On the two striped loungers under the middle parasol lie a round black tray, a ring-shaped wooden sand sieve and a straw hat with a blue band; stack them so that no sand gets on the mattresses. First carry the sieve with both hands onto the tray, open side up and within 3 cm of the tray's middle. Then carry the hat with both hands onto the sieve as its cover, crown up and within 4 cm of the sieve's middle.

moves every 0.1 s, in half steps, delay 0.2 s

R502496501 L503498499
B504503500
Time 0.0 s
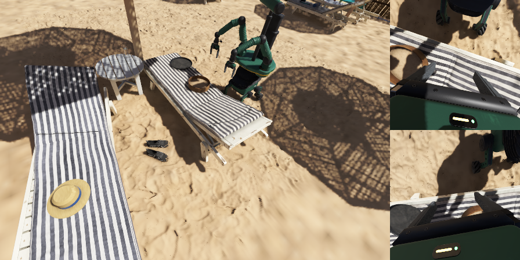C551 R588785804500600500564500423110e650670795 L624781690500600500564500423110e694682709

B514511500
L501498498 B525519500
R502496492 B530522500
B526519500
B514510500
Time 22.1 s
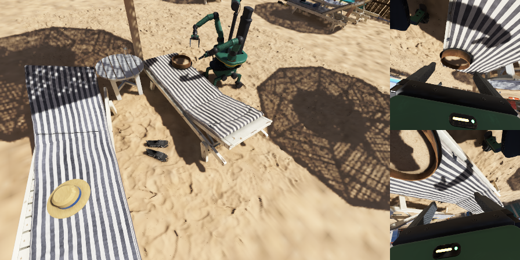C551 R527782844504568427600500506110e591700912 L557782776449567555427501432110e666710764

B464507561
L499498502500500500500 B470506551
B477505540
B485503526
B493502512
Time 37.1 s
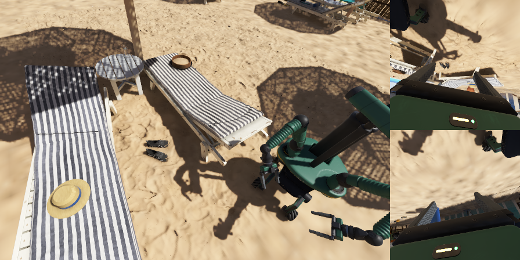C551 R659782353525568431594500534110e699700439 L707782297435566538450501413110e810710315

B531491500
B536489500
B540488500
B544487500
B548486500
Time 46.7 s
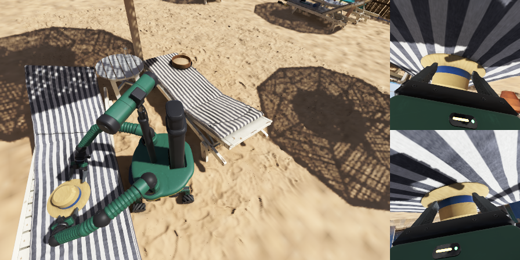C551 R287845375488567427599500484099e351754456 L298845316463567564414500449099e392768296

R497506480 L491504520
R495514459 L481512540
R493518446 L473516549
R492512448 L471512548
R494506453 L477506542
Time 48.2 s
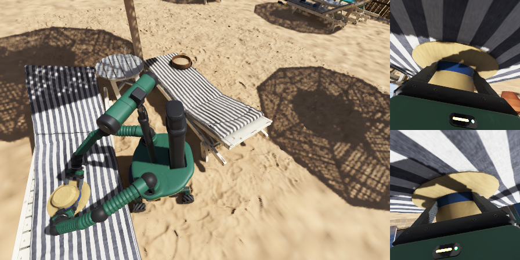C551 R284848361486567427598501482100e350760444 L290848329462568563414500449100e386770302

R514426499e512446500 L506426522
R519410506 L510410528
R523402512 L513404534
R526402519 L516404541
R529404522 L519404545
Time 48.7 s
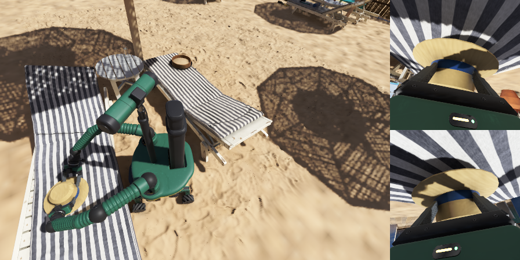C551 R286830364486567427598501482100e354744447 L292830333462568563414500448100e390754300

R531406526 L522406548
R533406527 L525408550
R536408531 L525410555
R536412534 L527412556
R539414537 L529412559
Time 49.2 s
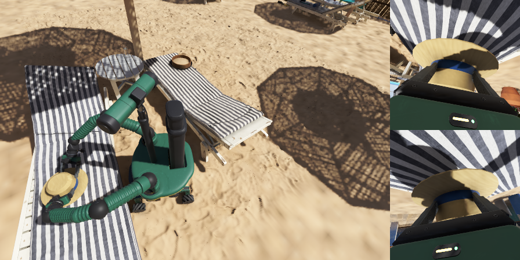C551 R291807373486567427598501482100e364725454 L298807342462568563415500448100e398735302

R539416537499496497497 L531414560502502501497
R539420537 L531420560
R538424534 L529426559502504501497
R535432533 L527432556
R535440528 L525438555
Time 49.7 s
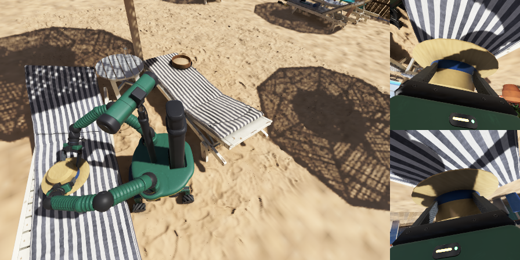C551 R299786386486568428598501482098e377712460 L305786354461568563415499448097e407719308

R530446523 L523446549
R529456518 L520456543
R519472506 L512472532
hold
R509496487496494498497
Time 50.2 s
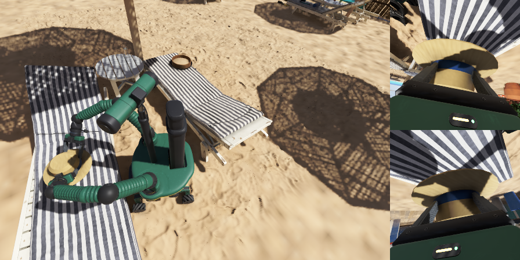C551 R304775394486568428598501481098e386705462 L310775363462568563414500448097e413711314

R509498487
R509498487498496499500
L500496512502502501500
R509496487
hold
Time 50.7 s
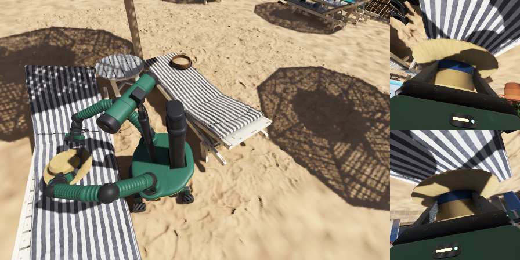C551 R304775394486568428598501481098e386705462 L310775363462568563414500448097e413711314

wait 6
L502498513502502501497 B499501500
B498502500
B496503500
L500496512 B495503500
B494504500
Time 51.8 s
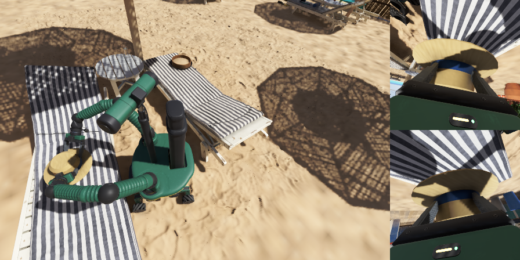C551 R305775394486568428598501482097e387705461 L311775363462568563414500448096e414711313

B493504500
B492505500
B492505500
B492506500
B492506500
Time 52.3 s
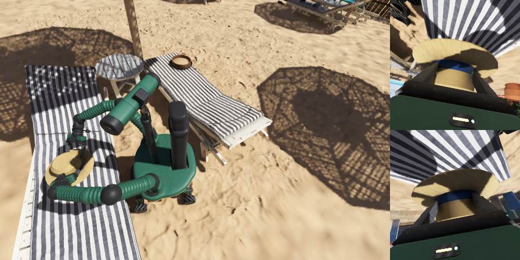C551 R309775392486568428598501482097e392705460 L315775361462568563414500448096e418711311

B492505500
B492505500
B493505500
B494505500
B494504500
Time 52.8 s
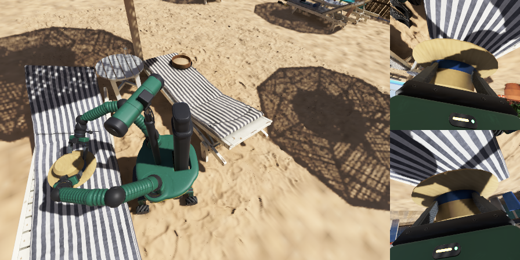C551 R314775390486568428598501482097e396705458 L320775359462568563414500449096e423712309

B495503500
B497502500
B498501500
hold
B499501500
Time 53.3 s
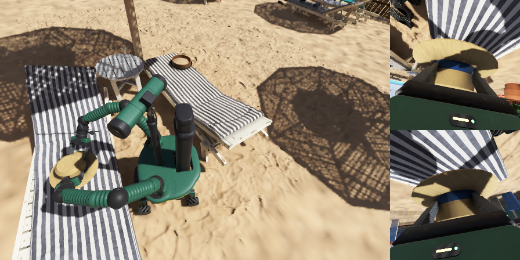C551 R317775389486568428598501482097e399705456 L323775357462567563414500449096e425712308

B498501500
B497502500
B496503500
B495504500
B494504500
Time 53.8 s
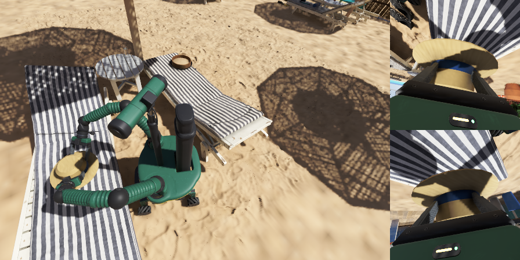C551 R318775388486568428598501482097e400705456 L324775357462568563414500448096e427711307

B493505500
B492505500
B492505500
B492505501
B492506500
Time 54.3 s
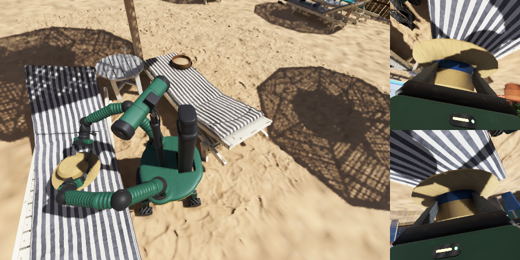C551 R322775386486568428598501482097e405705454 L328775355462567563414500448096e431711305

B492506500
B492505500
B493504500
B494504500
B495504500
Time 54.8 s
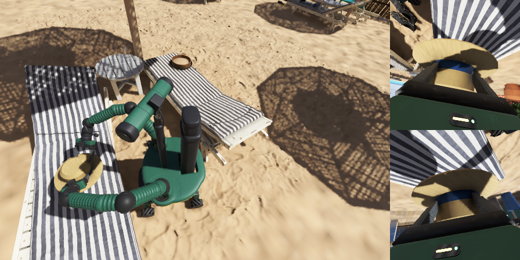C551 R327775384486568428598501482097e409705452 L333775353462567563414500448096e436712303

B496503500
B497502500
hold
hold
B499501500
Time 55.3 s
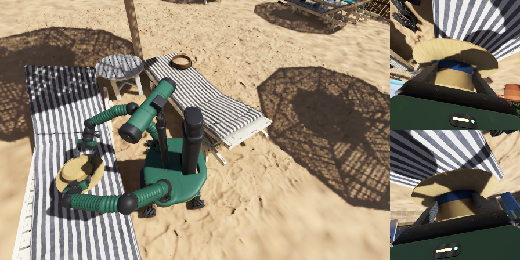C551 R330775383486568428598501482097e412705451 L336775352462567563414500448096e438712302

B497502500
B496502500
B495503500
B494504500
B493505500
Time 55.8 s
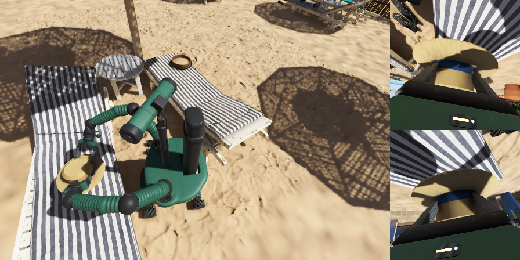C551 R331775382486568428598501482097e413705450 L337775351462567563414500448096e440711302

B493505500
B492505500
B492505500
B492506500
B492506500
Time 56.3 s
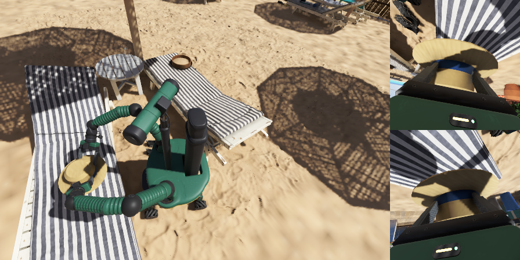C551 R336775381486568428598501482097e418705448 L342775349462568563414500448096e444712300

B492505501
B493505501
B493504500
B494504500
B496503500
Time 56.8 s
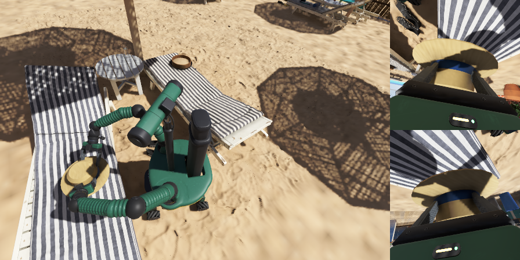C551 R340775378486568428598501482097e423705446 L347775347462568563414500448096e449711298

B497502500
B498501500
hold
B499501500
B498502500
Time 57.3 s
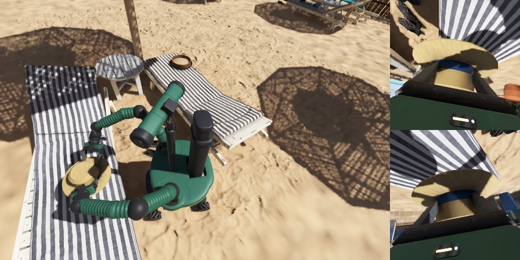C551 R343775377486568428598501482097e424705445 L349775346462567563414500448096e451712297

B497502500
B496503500
B494504500
B493504500
B493504500
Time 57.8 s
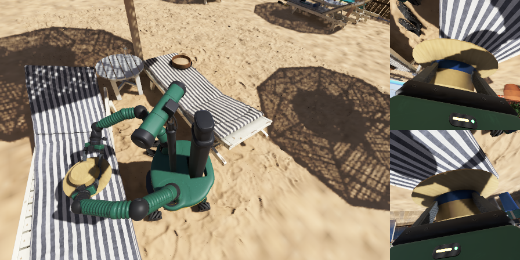C551 R344775377486568428598501482097e427705444 L350775345462568563414500448096e453711296

B493505500
B492506500
B492506500
B492505500
B492505500
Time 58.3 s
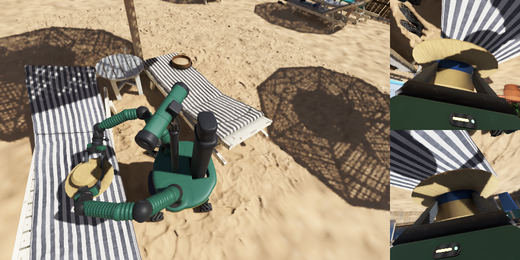C551 R349775375486568428598501482097e431705442 L355775343462568563414500448096e458711294

B492505500
B493505500
B494504500
B495503500
B496503500
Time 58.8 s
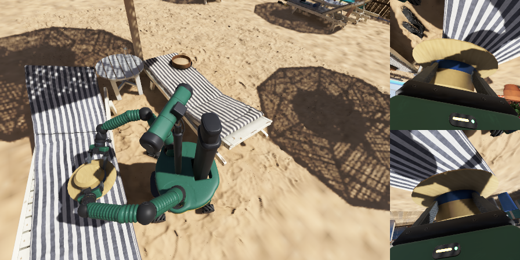C551 R354775373486568428598501482097e436705440 L360775341462567563414500448096e462711292

hold
B499501500
hold
B498501500
B497502500
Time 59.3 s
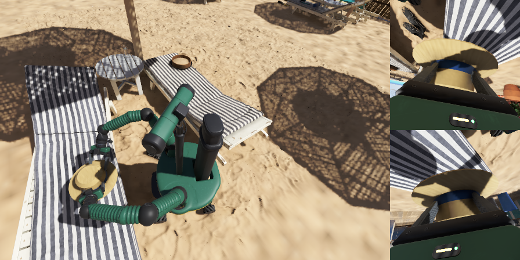C551 R355775372486568428598501482097e437705440 L361775340462568563414500448096e464712291

B496503500
B495503500
B494504500
B493504500
B493505500
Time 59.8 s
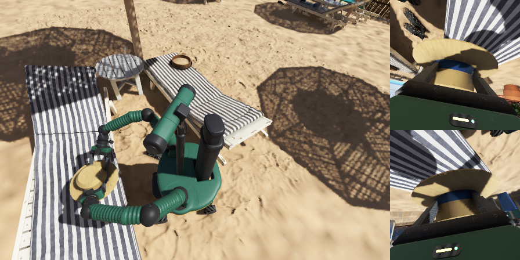C551 R357775371486568428598501482097e440705439 L364775340462568563414500448096e466711290

B492505500
B492506500
B492506500
B492505500
B492505500
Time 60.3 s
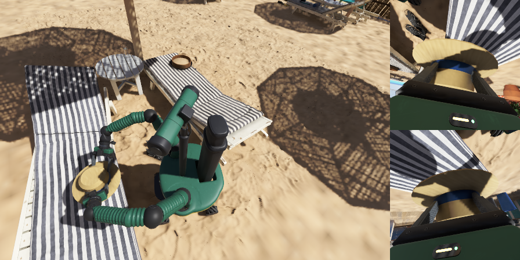C551 R362775369486568428598501482097e445705436 L368775338462568563414500448096e471711288

B493505500
B494505500
B494504501
B495503500
B497502500
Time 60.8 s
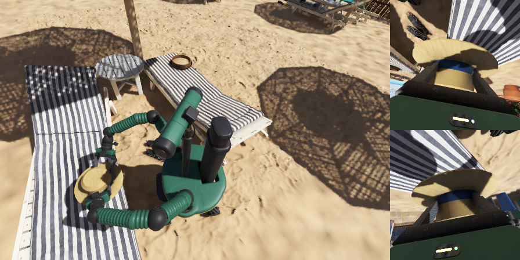C551 R367775367486568428598501482097e449705435 L373775335462568563414500448096e476712286

B498501500
hold
B499501500
B498501500
B497502500
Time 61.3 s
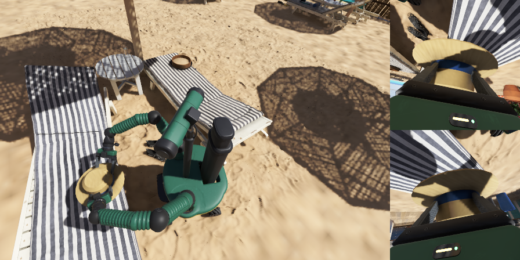C551 R368775366486568428598501482097e450705434 L374775335462567563414500448096e477712286

B496503500
B495504500
B493504500
B493505500
B492505500
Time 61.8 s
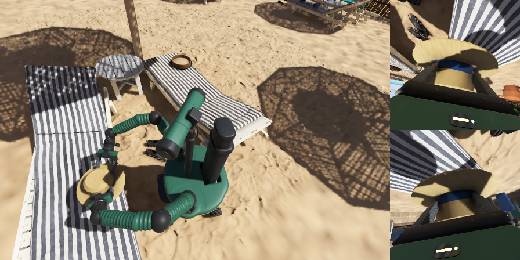C551 R371775365486568428598501482097e453705433 L377775334462568563414500448096e480711285

B492505500
B492506500
B492506500
B492505500
B492505500
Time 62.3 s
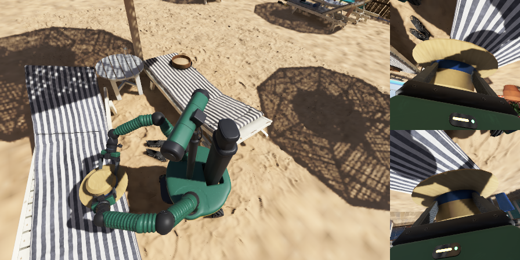C551 R375775363486568428598501482097e458705431 L382775332462568563414500448096e485711282

B493505500
B494504500
B495503500
B496502500
B498502500
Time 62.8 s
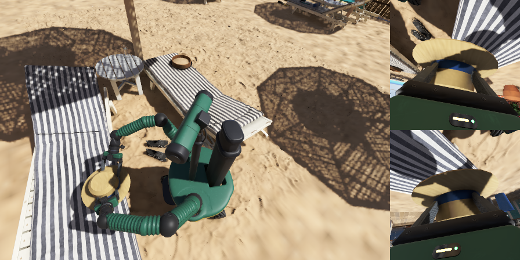C551 R380775361486568428598501482097e462705429 L386775330462567563414500448096e489712281

hold
B499501500
hold
B497501500
B496503500
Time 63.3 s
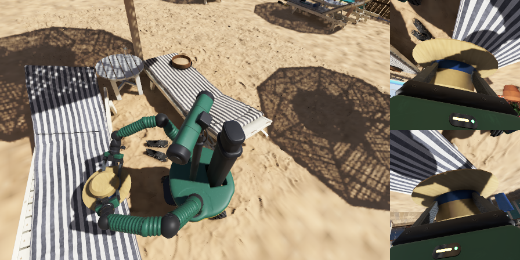C551 R381775361486568428598501482097e463705429 L387775329462568563414500448096e490712280

B495504500
B494504500
B493504501
B492505501
B492506500
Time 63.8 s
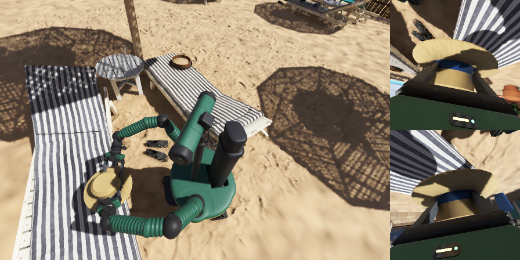C551 R384775359486568428598501482097e466705427 L390775328462568563414500448096e493711279

B492506500
B492505500
B492505500
B492505500
B493505500
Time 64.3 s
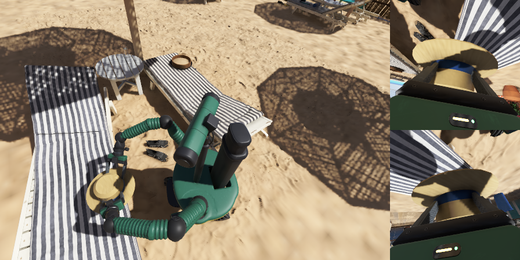C551 R389775357486568428598501482097e471705425 L395775326462567563415500448096e498711277

B494504500
B495504500
B495503500
B497502500
B498501500
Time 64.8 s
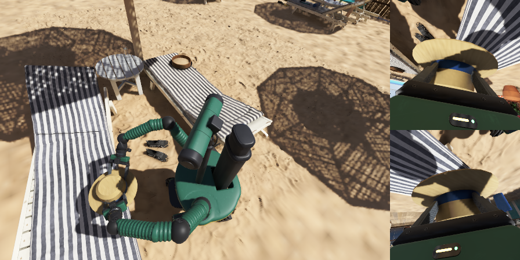C551 R393775355486568428598501482097e475705423 L399775324462568563415500448096e502712275

hold
B499501500
B498502500
B497502500
B496503500
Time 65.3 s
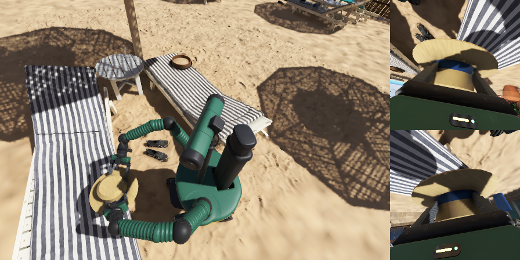C551 R394775355486568428598501482097e476705423 L400775324462568563415500448096e503712275

B494504500
B493504500
B493505500
B492505500
B492505500
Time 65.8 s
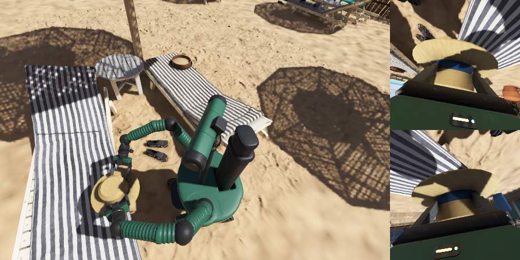C551 R397775354486568428598501482097e479705421 L404775322462567563415500448096e506711273

B492506500
B492506500
B492505500
B492505500
B493505500
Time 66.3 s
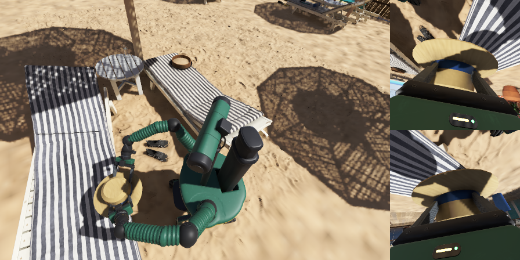C551 R402775351486568428598501482097e484705419 L409775320462567563415500448096e511711271

B494504500
B495503500
B497502500
B498502500
hold
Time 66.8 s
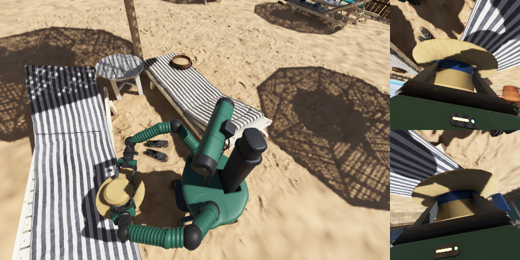C551 R406775350486568428598501482097e488705418 L412775319462567563415500448096e515712270

hold
B498501500
B496502500
B495503500
B493505500
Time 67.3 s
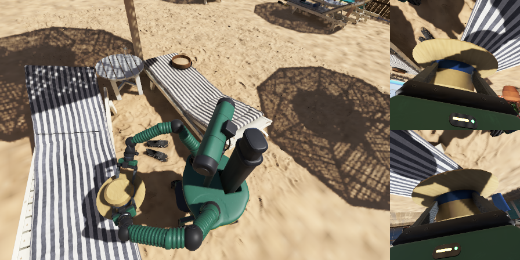C551 R407775349486568428598501482097e489705417 L413775318462568563415500448096e516712269

B492506500
B491506500
B489507501
B488508501
B488508500
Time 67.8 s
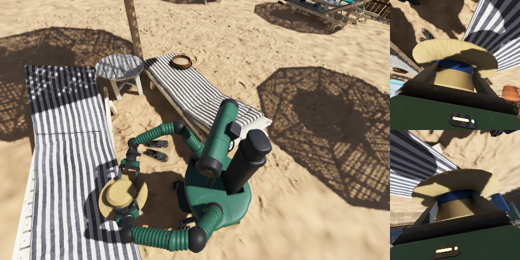C551 R412775347486568428598501482097e494705415 L418775316462568563415500448096e521711267

B487509500
B486509500
B486509500
B487509500
B487509500
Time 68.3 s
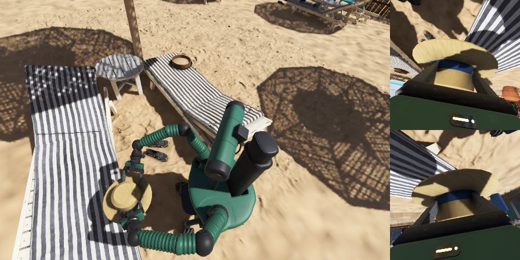C551 R420775344486568428598501482097e502705412 L426775312462567563415500448096e530711263

B487509500
B487509500
B488508500
B490507500
B491506500
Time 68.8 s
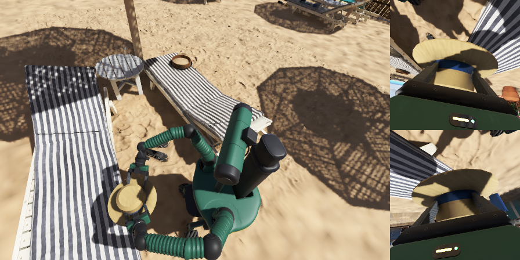C551 R428775340486568428598501482097e510705408 L434775309462567563415500448096e537711260

B492505500
B493504500
B495504500
B496503500
hold
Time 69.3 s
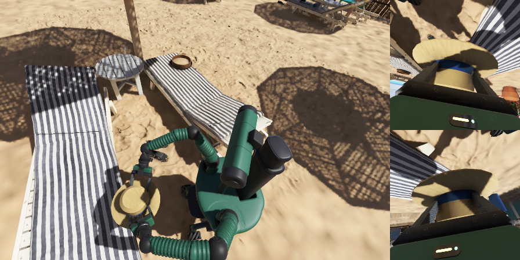C551 R433775338486568428598501482097e515705406 L439775307462567563415500448096e542712258

hold
B499500501
B497500501
B495500502
B494500503
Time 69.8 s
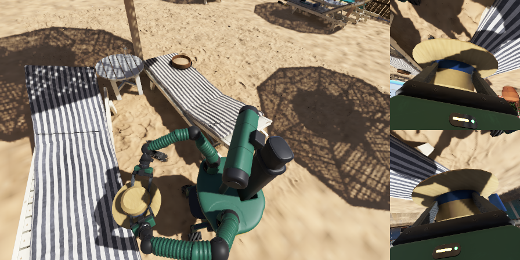C551 R434775338487568428598501482097e516705406 L440775306462568563415500448096e543712258

B493500503
B492500503
B491500503
B491500504
B490500504
